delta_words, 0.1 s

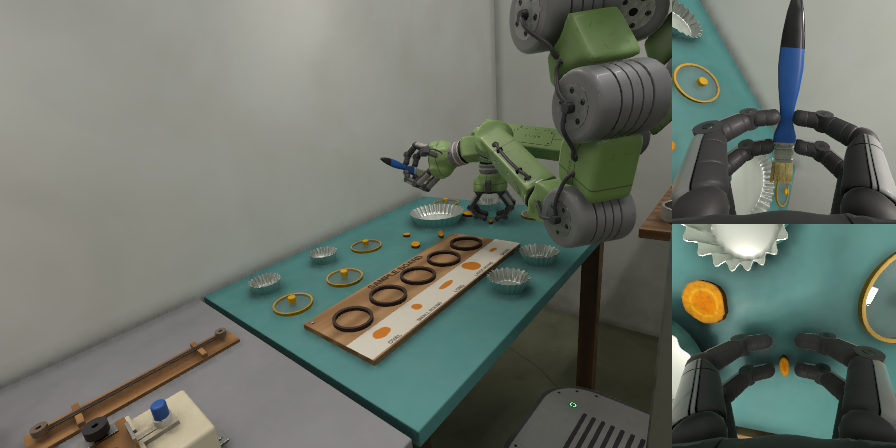R 416 407 1111, 3 100 5, 88 0 -48, 21, tips 18 -19 131, 18 18 130, -18 19 131, -18 -18 130. L 167 208 1042, -67 28 69, 15 -86 49, 10, tips 18 15 130, 18 -11 130, -18 -18 130, -18 19 130. Base. Camera 413, -5 30 95, 99 15 0

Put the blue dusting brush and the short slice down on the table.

R right 1 up 43 away 1 open 1t500501500i500501500m500500500r500499500 L right 12 down 8 near 2 tipnear 4 cw 3 tipright 1 close 10t500495497i496510494m496508497r496490495 B500500500
